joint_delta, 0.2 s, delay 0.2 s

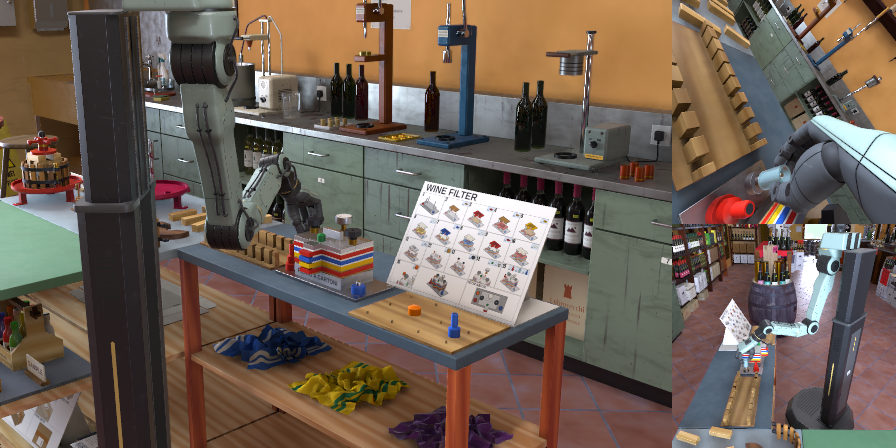R joints -75 10 100 -17 -72 3, 277 532 86, 24 -7 -97, 38 92 3, 22, tips 20 34 149, 31 75 150, 9 75 150, -13 51 67. Torso joints 699. Base. Camera 353 -1784 763, 0 96 -27, 100 0 -1

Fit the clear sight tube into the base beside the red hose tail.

R500500487498513505484t501511497i499495498m499494498r500499500 B500500500
